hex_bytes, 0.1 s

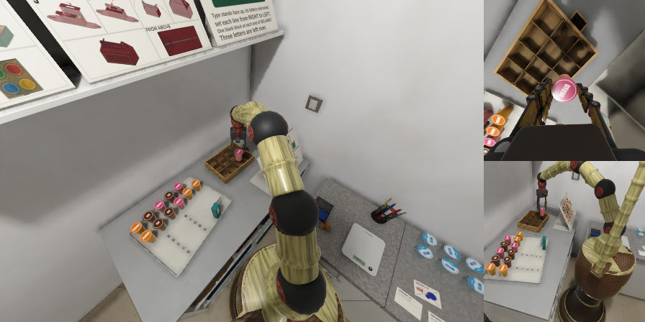R -18 749 731, 0 100 -1, 100 0 2, 52. Base. Camera 1752, 0 76 65, 100 0 0

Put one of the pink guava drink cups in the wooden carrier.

8D78AF826800800800AC4800800800
